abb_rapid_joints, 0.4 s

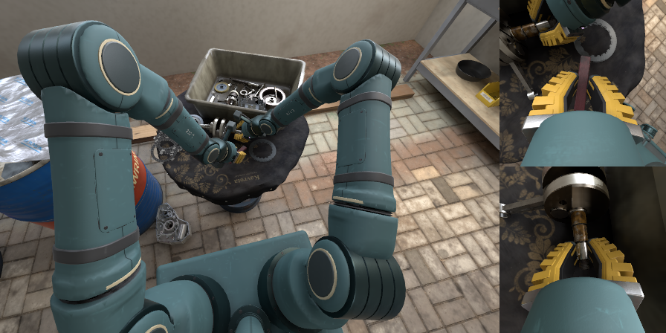R joints 16 58 9 101 120 12 -28, 634 -107 44, 50 49 -72, 86 -42 31, 15. L joints -25 54 -10 120 147 21 -3, 505 -69 91, 36 -50 -79, -81 -59 0, 14. Torso joints 103. Camera 75 -16 724, 50 -12 -86, -23 -97 0
T_ROB_R: MoveAbsJ [16.0,58.2,9.3,101.3,120.2,12.2,-27.7], vmax, fine, tool0;
T_ROB_R: g_MoveTo 15.2;
T_ROB_L: MoveAbsJ [-25.5,53.6,-10.2,120.1,146.6,20.9,-2.6], vmax, fine, tool0;
T_ROB_L: g_MoveTo 14.0;
Set_torso [103.0];

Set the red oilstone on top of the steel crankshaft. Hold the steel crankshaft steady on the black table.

T_ROB_R: MoveAbsJ [15.9,58.2,9.4,101.3,120.2,12.2,-27.6], vmax, fine, tool0;
T_ROB_R: g_MoveTo 11.2;
T_ROB_L: MoveAbsJ [-30.6,53.0,-20.4,113.2,144.1,17.2,17.1], vmax, fine, tool0;
T_ROB_L: g_MoveTo 10.9;
